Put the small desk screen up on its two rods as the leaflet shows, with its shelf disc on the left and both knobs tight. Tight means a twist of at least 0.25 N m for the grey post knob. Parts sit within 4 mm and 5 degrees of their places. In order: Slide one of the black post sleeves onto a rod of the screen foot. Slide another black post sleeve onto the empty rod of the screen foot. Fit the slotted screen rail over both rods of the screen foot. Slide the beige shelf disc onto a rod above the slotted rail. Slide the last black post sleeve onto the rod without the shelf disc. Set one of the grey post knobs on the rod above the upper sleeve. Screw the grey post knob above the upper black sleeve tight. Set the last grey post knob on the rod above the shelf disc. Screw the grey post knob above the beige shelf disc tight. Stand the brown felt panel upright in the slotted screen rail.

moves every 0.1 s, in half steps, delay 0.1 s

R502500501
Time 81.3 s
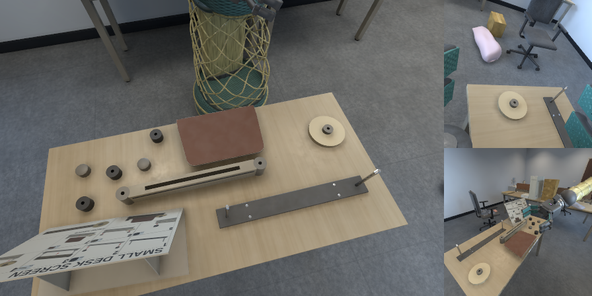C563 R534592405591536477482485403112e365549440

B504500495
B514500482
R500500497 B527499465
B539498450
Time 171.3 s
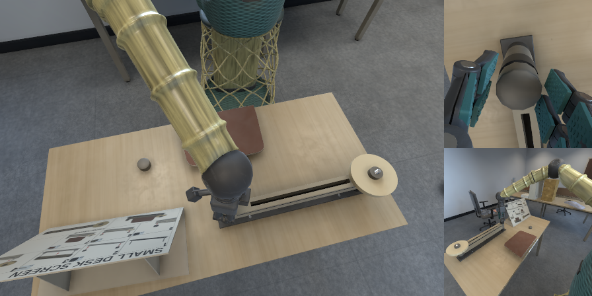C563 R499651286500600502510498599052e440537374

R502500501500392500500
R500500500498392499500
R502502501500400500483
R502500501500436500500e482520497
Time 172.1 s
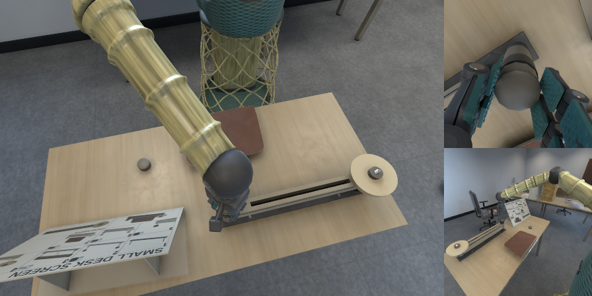C563 R499652286500600501423499564041e432545373

R500500500500610500500
R500500500500608500504e533468506
R500498500499610502500
R498498499500608503500
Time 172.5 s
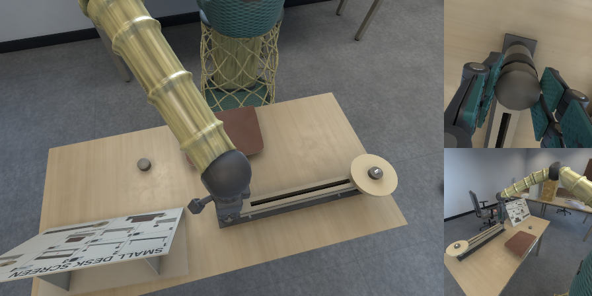C563 R499652286501600501494499600041e438539374

R498498499502608501500e542472506
R498498499500608500500
R498498499500608500500
R500498497502608501500e551476508
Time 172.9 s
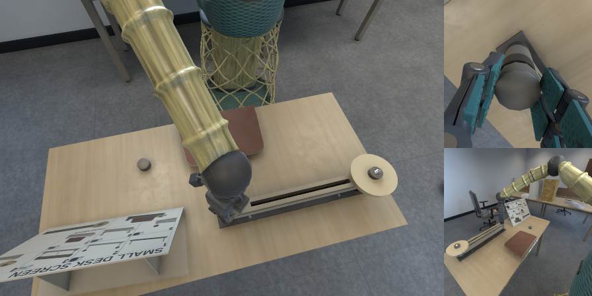C563 R499652286501600501569498572041e447532376

R500498497502608501500
R500498497500608500500
R498498499500608500500
R498496499500610500500e559482511
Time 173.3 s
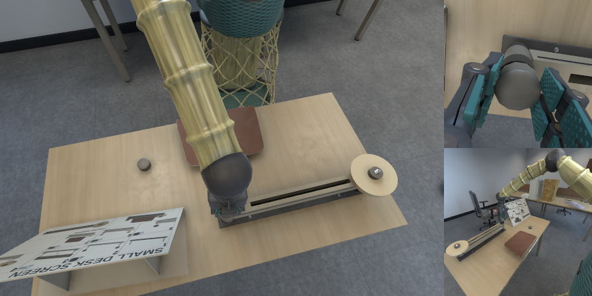C563 R499652286501600501600499499041e459527378

R497496498500610500500
R497496498500608500500
R497496498500608503500
R498496499500608503500e566494511
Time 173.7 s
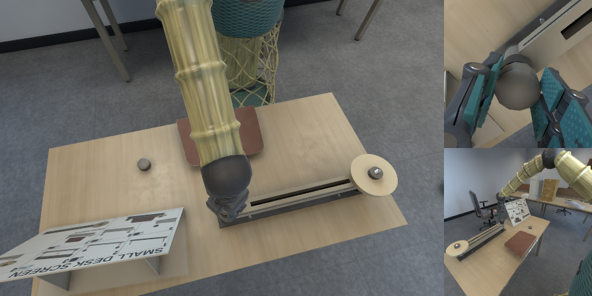C563 R500652286502600501567500425041e472523380

R498496499500608503500
R497496498502608501500
R497496498502608501500
R498496499502608501500
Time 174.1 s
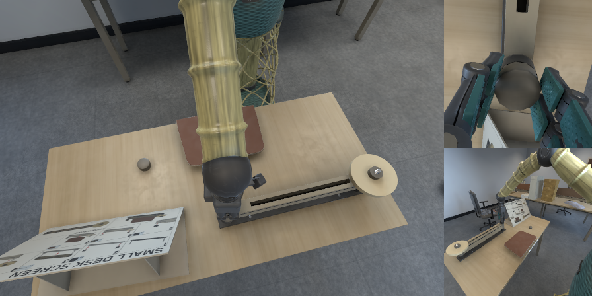C563 R500652286502600501491501400041e486523382

R497496500502608501500
R497494500502608501500e560514509
R497494500502608501500
R497494500502608501500
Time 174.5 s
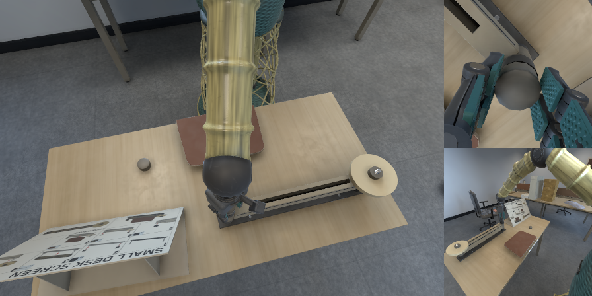C563 R499652286501600500421501439041e500525385

R498494499500600500511
R498494499500562500500
R497494500500524500500
hold
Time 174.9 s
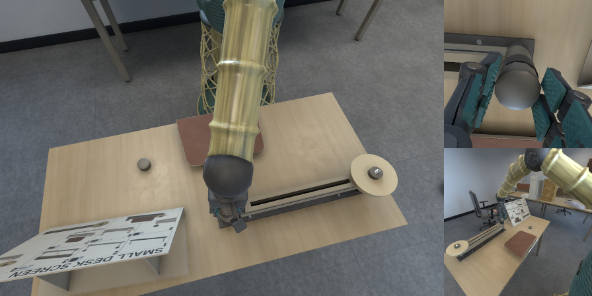C563 R499652286500600501400500502052e511529386

hold
R503500500
hold
hold
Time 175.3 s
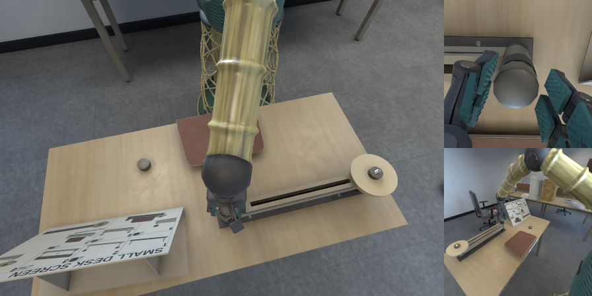C563 R499652286500600501400500505052e511529386

hold
R502500501500454500500
R502500501500408500500
R497498500500394500500
R497500500500394500500
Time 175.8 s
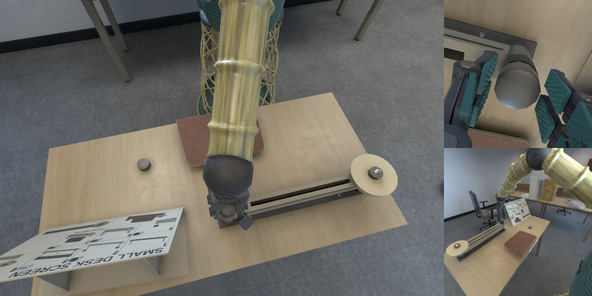C563 R499652286500600501404500471052e507527386

R502500501500392500500
R502500501500392500500
R500498500500392500500e432490488
R500498500500392500500
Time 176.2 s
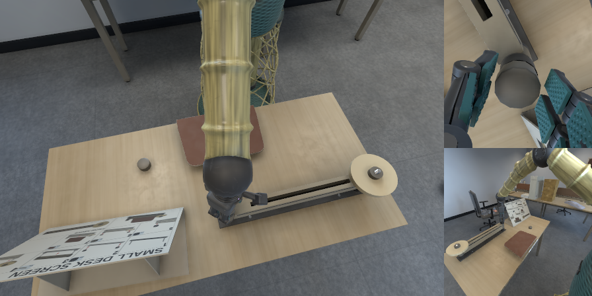C563 R499652286500600501456501410052e494524384

R500500500500394500500
R500500500500394500500
R500500500500392500500
R500500500500392500500e431506487
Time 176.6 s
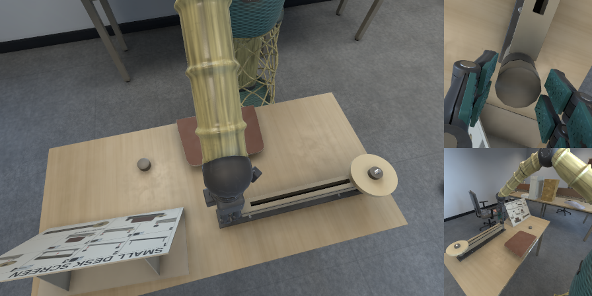C563 R499652286500600501536500407052e480523381

R500500500500392500500
R500500500500394500500
R502502501500394500500
R502500501500392500500e434522489
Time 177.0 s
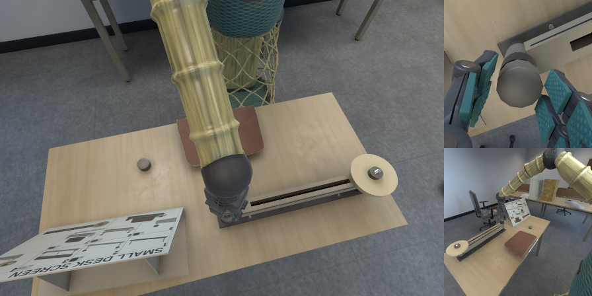C563 R499652286501600501593500463052e466525379

R499500502500392500500
R497500500500394500500
R500500500500394500500
R503500500500392500500
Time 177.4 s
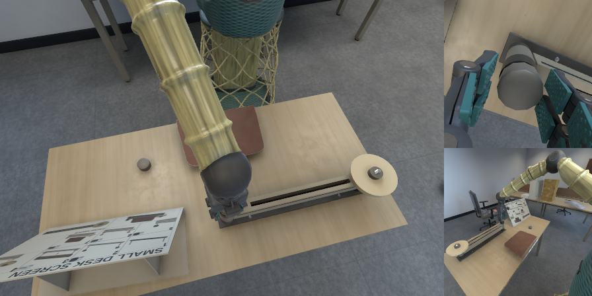C563 R499652286500600501591499542052e453529377

R502502501500392500500e450532491
R500502500500392500500
R500500500500392500500
R502500501500394500500e458532494
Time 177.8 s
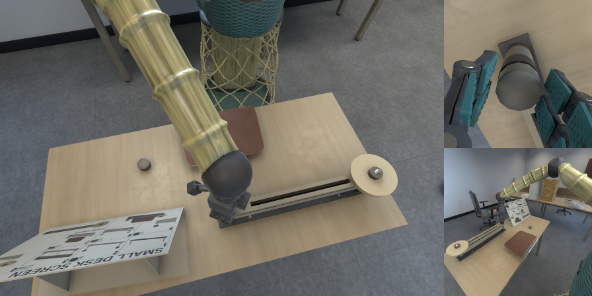C563 R499652286500600501530499595052e442536375

R502498501500394500500
R499502502500392500500
R500500500500392500500
R502500501500400500482e469532495
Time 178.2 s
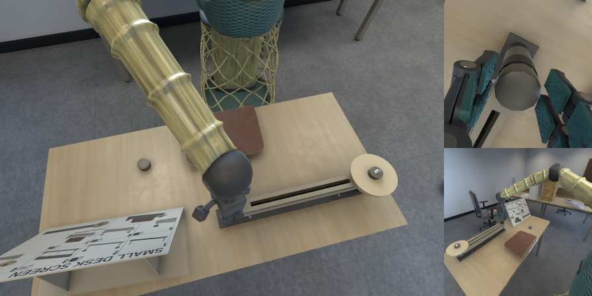C563 R499652286500600501451499587052e435542373

R502500501498436499500
R499500502500482500500
R499500502500540500500
R500500500500588500500
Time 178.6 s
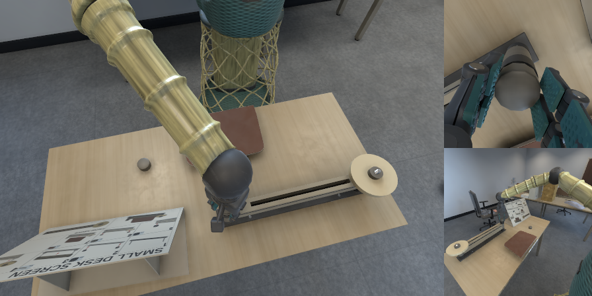C563 R499652286500600501416500555041e430546373

R500500500500606500500e529472504
R500500500500608500500
R500500500500608500500
R500500500500610500500
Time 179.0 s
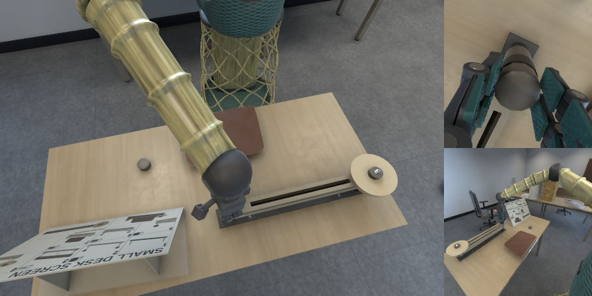C563 R499652286501600501474499596041e436541374

R500500500500610500500e538472505
R501500498500608500500
R500498497500608500500
R500498497500608500500
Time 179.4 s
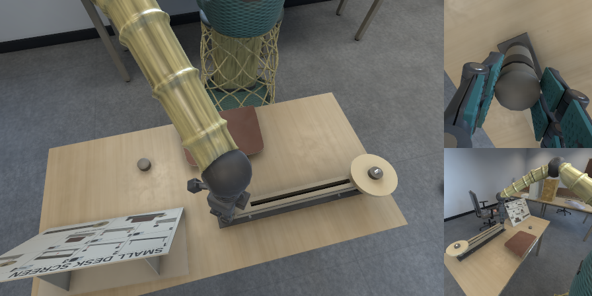C563 R499652286501600501553499585041e445534375

R500498497501608498500
R500498497501608498500e550480506
R500498497500608500500
R498498496500608500500
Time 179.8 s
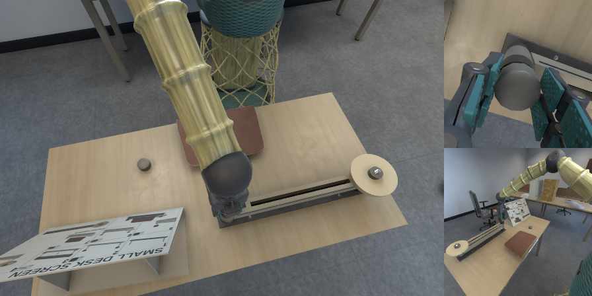C563 R499652286501600501598499519041e456528377

R498498496500608500500e557484510
R498498496500608500500
R498498496499608502500
R497496498499610502500
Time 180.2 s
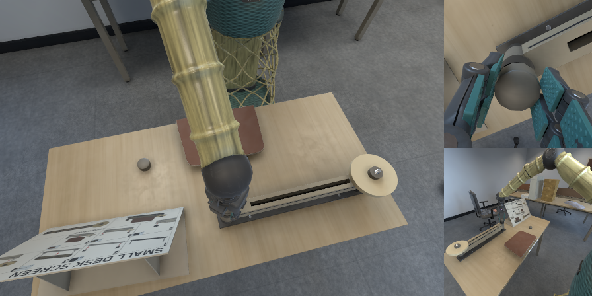C563 R500652286502600502581500441041e469524379

R497496498499610502500e563492511
R497496498500608503500
R497496498500608503500
R496496499500608503500
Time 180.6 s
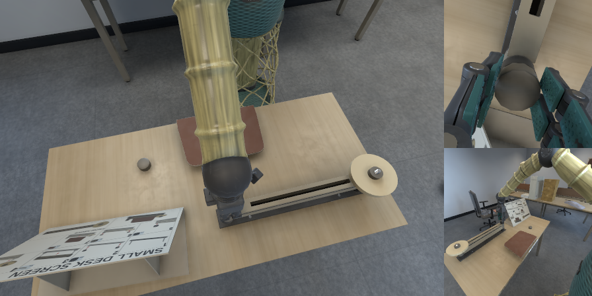C563 R500653286502600501511501401041e482523381

R496496499502608501500
R496496499502608501500e563512509
R497496500502608501500
R497496500502608501500
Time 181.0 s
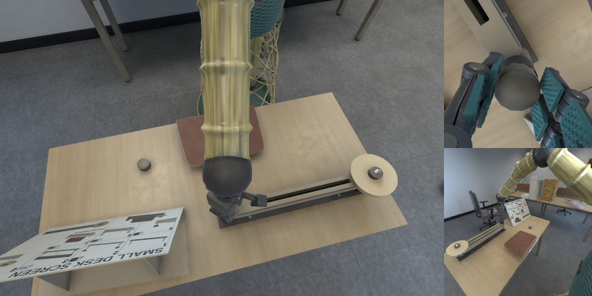C563 R500653286501600500435501424041e497524384

R497496500503608500500
R497494500503600500511
R497494500503562500500
R499496502502524501500
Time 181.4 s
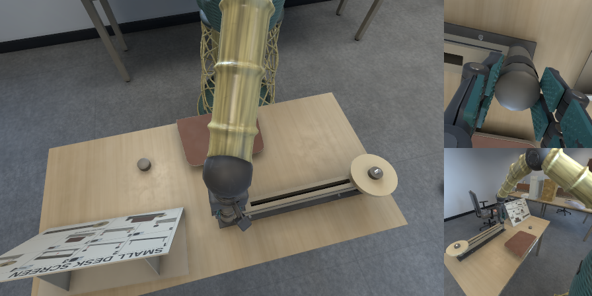C563 R499653285500600500400500494045e510529386

hold
hold
hold
hold
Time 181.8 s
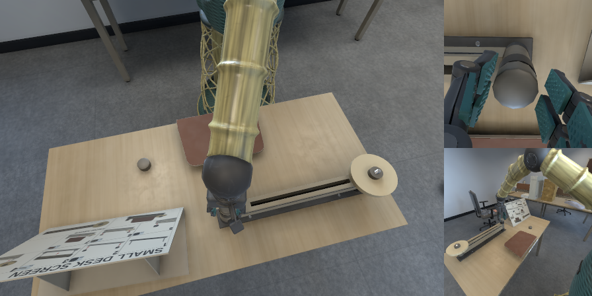C563 R499652286500600501400500505052e512530386

R502500501500454500500
R502500501500408500500
R497500500500392500500
R498500499500392500500
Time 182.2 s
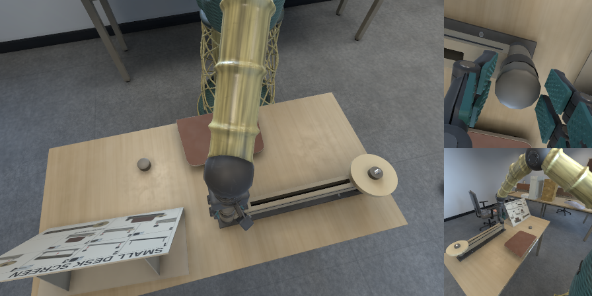C563 R499652286500600501404500471052e507528385

R500500500501394498500
R502498501501394498500e429484488
R500498500500392500500
R500500500500392500500
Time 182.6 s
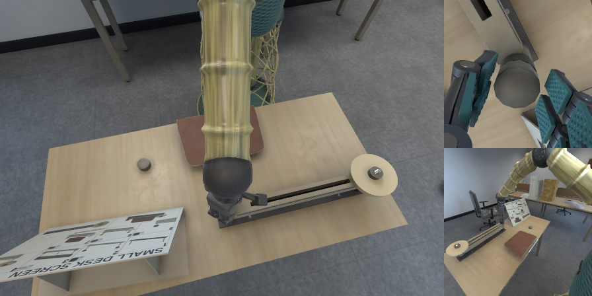C563 R499652286500600501456501410052e494524383

R502500501500392500500
R500500500500392500500
R500500500500394500500e429504488
R500500500500394500500
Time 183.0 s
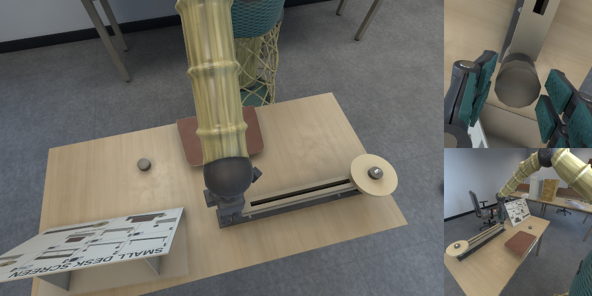C563 R499652286500600501536501407052e480523381

R499500502500394500500
R499500502500392500500
R500500500500392500500
R500500500500392500500
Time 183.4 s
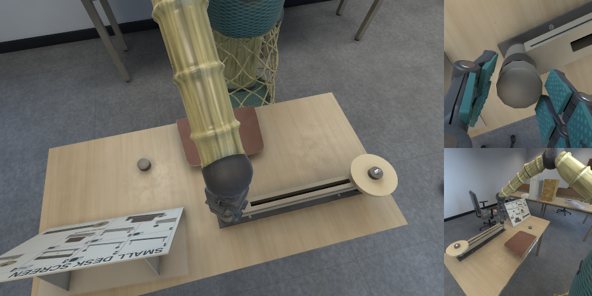C563 R499652286500600501593500463052e466525379

R500500500500394500500e437524489
R502500501500394500500
R500502500500392500500
R500500500500392500500
